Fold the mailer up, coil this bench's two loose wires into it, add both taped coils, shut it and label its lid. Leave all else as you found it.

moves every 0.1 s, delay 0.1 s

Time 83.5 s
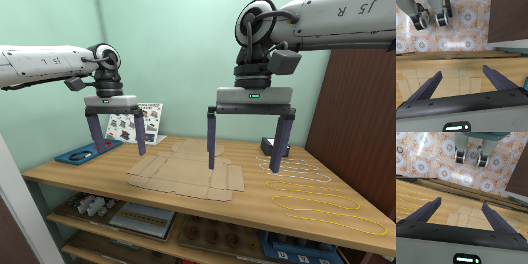C518 R526542315500600500401500510128e579488264 L439547345500600500400500510128e407499280 E506518

hold
R500498500 L500498500
R500494500e500494500 L500495500e500495500
R500489500e500488500 L501489500e500488500
R500484500e501483500 L500484500e500483500
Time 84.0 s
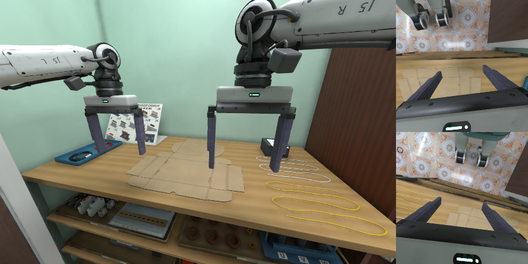C518 R526541315500600500401500510128e579489264 L439547345500600500400500510128e407500280 E506518

R500480500e500481500 L500480500e500480500
R500476500e499479500 L500475500e501478500
R500475500e499478500 L500474500e502478500
R500476500e499478500 L500476500e501478500
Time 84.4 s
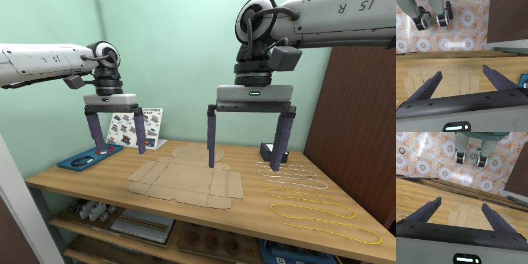C518 R526540315500600500401500510128e578489264 L439545345500600500400500510128e407500280 E506518

R500478500e500479500 L500479500e500479500
R500479500e500479500 L500479500e500479500
R500479500e500479500 L500479500e500479500
R500479500e500479500 L500479500e500479500
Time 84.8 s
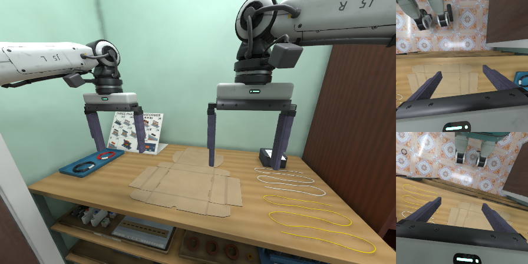C518 R526540315500600500401500510128e578489264 L439545345500600500400500510128e407500280 E506518

R500480500e500479500 L500481500e499480500
R500480500e500479500 L500480500e499480500
R500479500e500479500 L500479500e500479500
R500479500e500479500 L500479500e500479500
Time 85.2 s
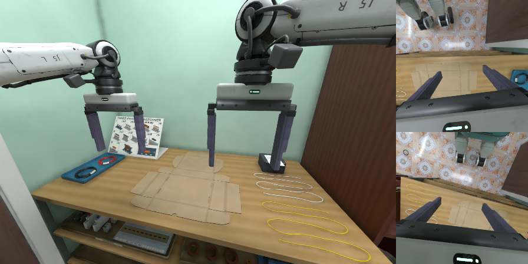C518 R526540315500600500401500510128e578489264 L439545345500600500400500510128e407500280 E506518

R500480500e500479500 L500480500e500479500
R500479500e500479500 L500479500e500479500
R500479500e500479500 L500479500e500479500
R500480500e500479500 L500480500e500479500
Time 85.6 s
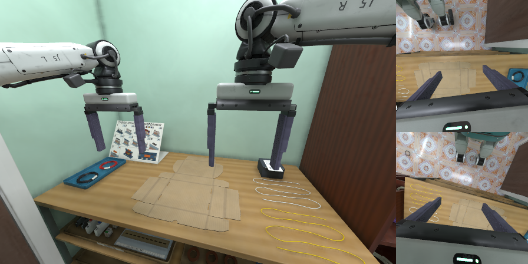C518 R526540315500600500401500510128e578489264 L439545345500600500400500510128e407500280 E506518

R500480500e500480500 L500480500e500479500
R500480500e500480500 L500480500e499480500
R500483500e501480500 L500482500e498480500
R500487500e502481500 L500487500e497482500
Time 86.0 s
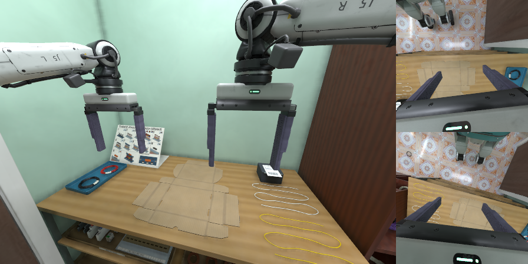C518 R525540315500600500401500510128e578489264 L439545345500600500400500510128e407500280 E506518

R500492500e502488500 L500493500e498489500
hold
hold
hold
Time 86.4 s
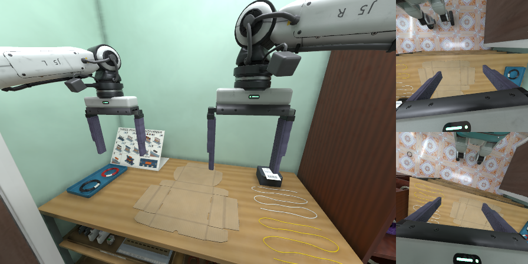C518 R525542315500600500401500510128e579488264 L439547345500600500400500510128e406499280 E506518

R500499500 L500498500
hold
B500500501
B500500507
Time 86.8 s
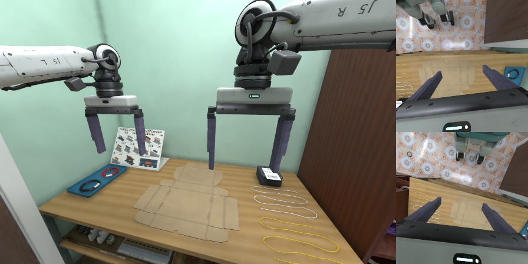C518 R526542315500600500401500510128e579488264 L439547345500600500400500510128e407499280 E506518

B500500516
B500500527
B500500537
R499500500 L498500499 B500500547
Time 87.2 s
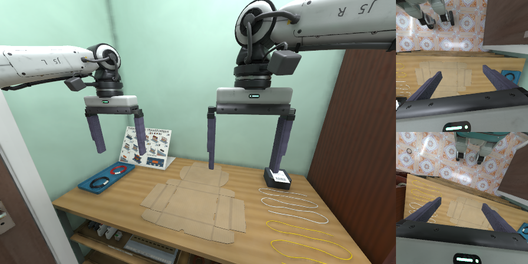C518 R525542315500600500401500510128e579488263 L439547345500600500400500510128e408499281 E506518

B500500555
R499499500 B500500562
R499499500 B500500568
R499500500 B500500573
